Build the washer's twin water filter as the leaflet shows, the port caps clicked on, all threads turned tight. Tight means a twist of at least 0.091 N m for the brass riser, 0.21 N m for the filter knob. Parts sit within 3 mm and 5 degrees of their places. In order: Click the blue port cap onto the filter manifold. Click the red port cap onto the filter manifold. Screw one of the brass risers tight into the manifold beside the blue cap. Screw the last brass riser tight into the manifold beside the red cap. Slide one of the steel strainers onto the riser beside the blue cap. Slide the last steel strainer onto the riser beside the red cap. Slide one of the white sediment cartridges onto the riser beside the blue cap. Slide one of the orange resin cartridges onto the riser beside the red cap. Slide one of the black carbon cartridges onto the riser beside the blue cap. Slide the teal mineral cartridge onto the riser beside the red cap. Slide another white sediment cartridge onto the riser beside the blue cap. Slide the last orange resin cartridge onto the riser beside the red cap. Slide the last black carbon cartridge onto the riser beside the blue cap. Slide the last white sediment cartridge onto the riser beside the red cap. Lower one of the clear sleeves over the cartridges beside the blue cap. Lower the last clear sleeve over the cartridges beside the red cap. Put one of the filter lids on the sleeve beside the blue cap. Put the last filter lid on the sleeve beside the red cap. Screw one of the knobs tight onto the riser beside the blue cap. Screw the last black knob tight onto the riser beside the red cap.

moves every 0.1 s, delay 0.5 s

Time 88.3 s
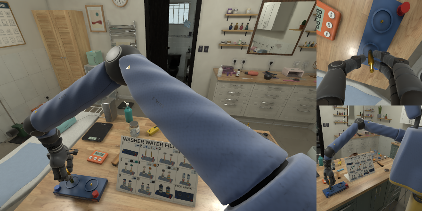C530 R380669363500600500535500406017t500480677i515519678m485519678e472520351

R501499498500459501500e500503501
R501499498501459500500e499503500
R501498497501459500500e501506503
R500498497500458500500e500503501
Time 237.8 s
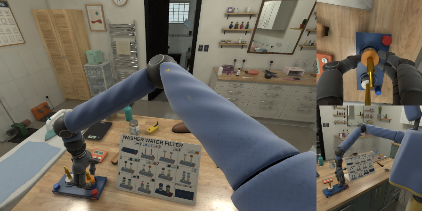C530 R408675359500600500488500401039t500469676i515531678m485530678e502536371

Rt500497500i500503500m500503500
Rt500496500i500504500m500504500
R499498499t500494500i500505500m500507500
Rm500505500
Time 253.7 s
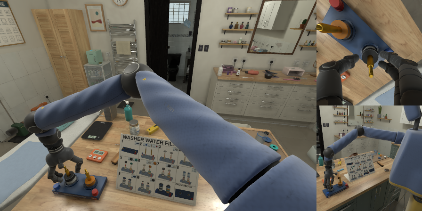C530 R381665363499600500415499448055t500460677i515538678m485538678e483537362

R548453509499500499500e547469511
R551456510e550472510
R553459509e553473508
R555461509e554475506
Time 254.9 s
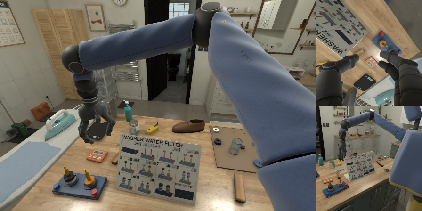C530 R437608374499600500415499448055t500460677i515538678m485538678e543497371

R565498512e559503490
R565500512e558506488
R564501512e557508486
R564503511e555510484
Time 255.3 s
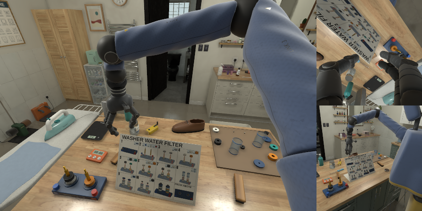C530 R464603380499600500415499448055t500460677i515538678m485538678e570489366

R564503511e554512482
R564505511e553514481
R564506511e550515480
R564507511e548516478
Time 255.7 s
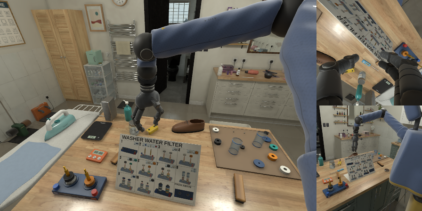C530 R493603386499600499415499448055t500460677i515538678m485538678e596491361

R564508512e546518477
R564509512e543519476
R564510511501500498500e540520476
R563510511e539521475
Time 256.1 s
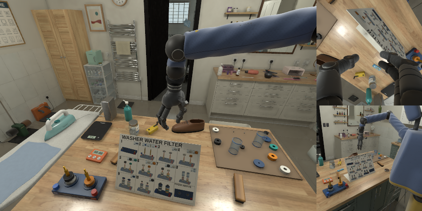C530 R522606392499600499415499448055t500460677i515538678m485538678e621497352

R564511511e536521475
R564511512e533522476
R563512512e531523476
R563513511e527522477
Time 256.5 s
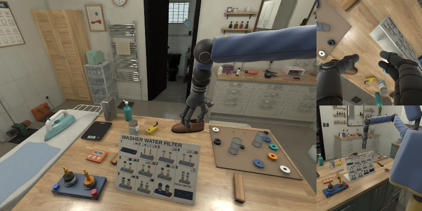C530 R550611397499600499415499448055t500460677i515538678m485538678e640504341

R564512512e524521478
R563512512e521520480
R563512512e518518482
R563512511e516519484
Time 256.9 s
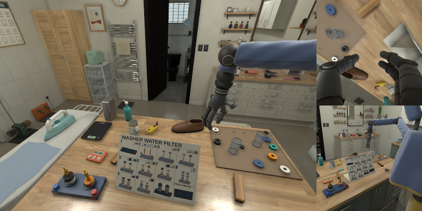C530 R579617403499600499415499448055t500460677i515538678m485538678e656514330

R564512511e513516486
R564513512e510514489
R563512512
R562514511
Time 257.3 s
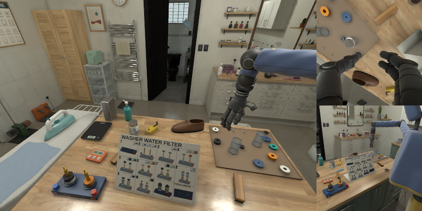C530 R607623409499600499415499447055t500460677i515538678m485538678e666523320

R562516512
R562518512
R561520511e496506509
R559523511e493503513
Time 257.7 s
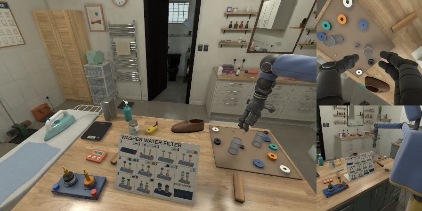C530 R635630415499600499415498447055t500460677i515538678m485538678e671530314

R558526512e490504517
R556531511e487507522
R551535510
R540539509
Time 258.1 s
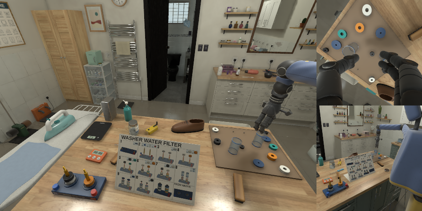C530 R662639420498600499415498448055t500460677i515538678m485538678e671534314

R531542506
R520537504
R509530502e491526515
R501519501e494524510
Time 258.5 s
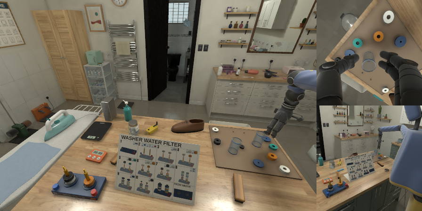C530 R687654425498600498415498448055t500460677i515538678m485538678e667537322

R499507499e495515507
R498499500e496509507
hold
hold
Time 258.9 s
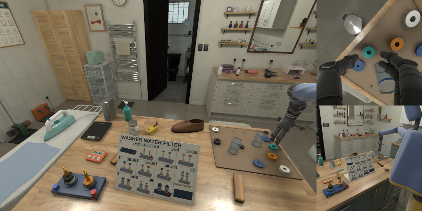C530 R697671427499600499415499448055t500460677i515538678m485538678e662546329

hold
R499498498
hold
hold
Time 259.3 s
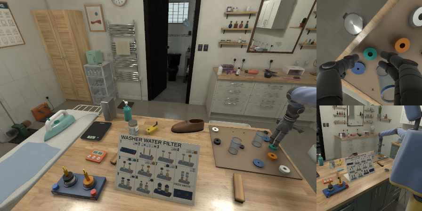C530 R697673427500600500415500448055t500460677i515538678m485538678e663548329

hold
hold
R497497498
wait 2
R499499498
R498505498
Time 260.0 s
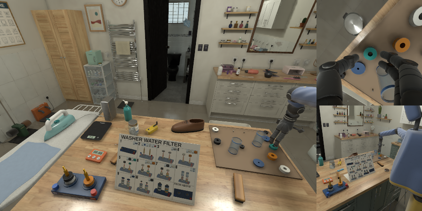C530 R697673427500600500415500448055t500460677i515538678m485538678e663548328

R498512498e493517510
R498517498e494522511
R499518497e493521510
R499514498e492517510
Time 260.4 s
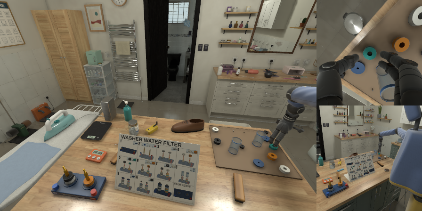C530 R697673427500600500415500448055t500460677i515538678m485538678e663548328

R499509498
hold
hold
hold
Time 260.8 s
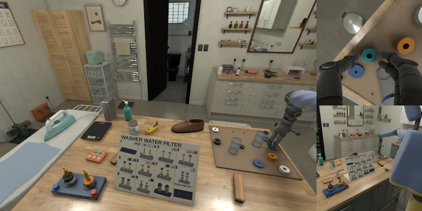C530 R697681427500600499415500448055t500460677i515538678m485538678e662555329

R499498498t500505500i500495500m500496500
Rt500506500i500494500m500495500
Rt500506500m500495500
Rt500506500i500494500m500495500
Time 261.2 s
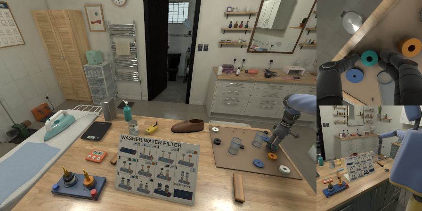C530 R697684427500600500415500448055t500460677i515538678m485538678e662556330

Rt500506500i500494500m500495500
Rt500502500i500494500m500495500
Rt500503499i500498499m500499500
Rt500507498i500496498m500497499
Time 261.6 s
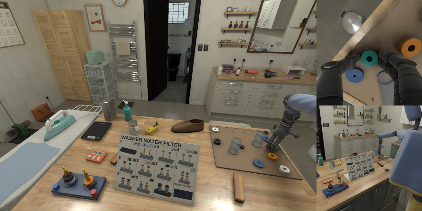C530 R697684427500600500415500448046t500465677i515533678m485534678e662556330

Rt500512496i500493497m500494498
Ri500492498m500493498
Ri500491498m500493498
hold
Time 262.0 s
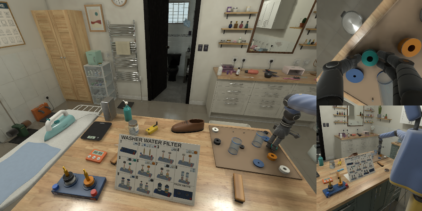C530 R697684427500600500415500448041t500467677i515530679m485531678e662556330

hold
R499487498
R499475499
R499460499
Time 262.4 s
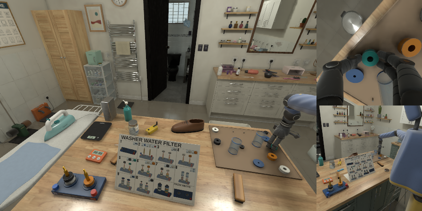C530 R697684427500600500415500448038t500470676i515531678m485531678e662556330

R497448497
R489441496
R479440496
R465448494e504483492
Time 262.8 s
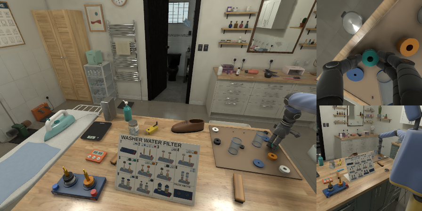C530 R697679427500600500415500448038t500470676i515531678m485531678e663554328

R452457493
R450467493
R453476493e498488501
R451480492e497483502
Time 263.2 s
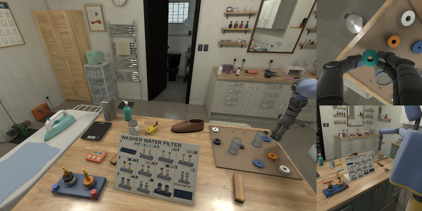C530 R692655427500600501415500448038t500470676i515531678m485531678e668546321

R443479491e496481503
R438480490e495482504
R435482490e493483507
R435483491e491485511
